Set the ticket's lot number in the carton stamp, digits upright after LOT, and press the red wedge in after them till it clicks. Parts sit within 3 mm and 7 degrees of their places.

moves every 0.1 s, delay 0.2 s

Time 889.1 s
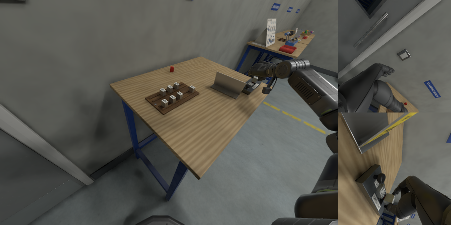C544 R631570404558561554432500573011t516527624i516561626m506545563r490543556l478542551e624550285 L437499282546505589587475456096t515512623i521394624m504394625r487393622l472396602e373531212

R499502500499499500500
R498504499499500500500
R499504499
R499504499
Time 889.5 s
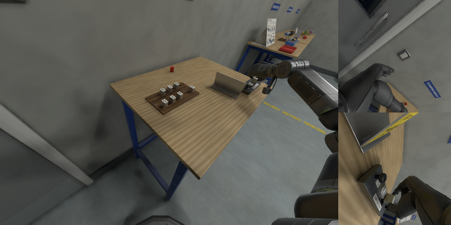C544 R631571404558562554431501573011t516527624i516561626m506545563r490543556l478542551e623550285 L437499282546505589587475456096t515512623i521394624m504394625r487393622l472396602e373531212

R499504499
R499505498
R499504497
R498504497
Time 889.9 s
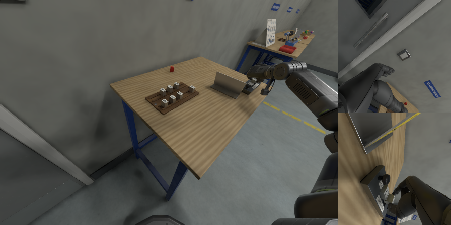C544 R631574404558562553432501573011t516527624i516561626m506545563r490543556l478542551e623550285 L437499282546505589587475456096t515512623i521394624m504394625r487393622l472396602e373531212

R497502497
R497502497
R497501497
R498501497
